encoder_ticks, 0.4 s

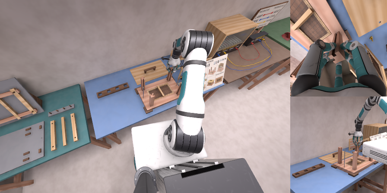R joints 19 53 78 0 50 56, 662 -201 173, -1 0 -100, 27 -96 -1, 22, tips 0 -23 146, 19 -7 146, 8 15 145, -9 14 145, -19 -6 146. Torso joints 826. Base. Camera 7 173 937, 49 -10 -87, -19 -98 0
2259,2647,2933,2049,2620,2683,22,0,-23,146,19,-7,146,8,15,145,-9,14,145,-19,-6,146,826,0,0,2048

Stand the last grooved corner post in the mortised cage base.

2259,2646,2934,2049,2619,2682,25,0,-26,146,21,-7,146,9,16,144,-10,16,144,-21,-7,146,826,0,0,2048
